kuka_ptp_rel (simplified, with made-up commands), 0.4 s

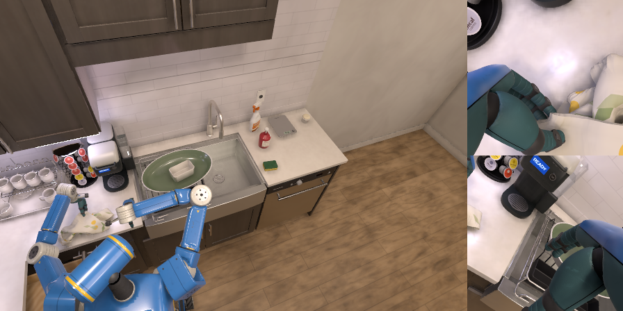R joints 102 52 -65 128 79 -97 97, 442 -13 1193, 0 0 -100, 100 0 0, 96, tips 15 -12 123, 21 106 124, 4 106 125. L joints 57 44 -35 64 60 -96 23, 644 288 973, -53 -2 -85, -85 -4 53, 20, tips 15 -28 125, 21 -61 126, 4 -64 125. Torso joints 655. Base. Camera -307 -251 2475, 61 -21 -77, -26 -96 7

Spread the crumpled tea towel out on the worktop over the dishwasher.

L: PTP_REL {A1 0.90, A2 -0.35, A3 -0.07, A4 -1.33, A5 -0.05, A6 -0.09, A7 -0.60}
L: GRIP(3.2)
L: SET_thumb({thumb_x 0.1, thumb_y -6.6, thumb_z 0.1})
L: SET_index({index_x 0.0, index_y 7.9, index_z 0.2})
L: SET_middle({middle_x 0.0, middle_y 6.9, middle_z 0.1})
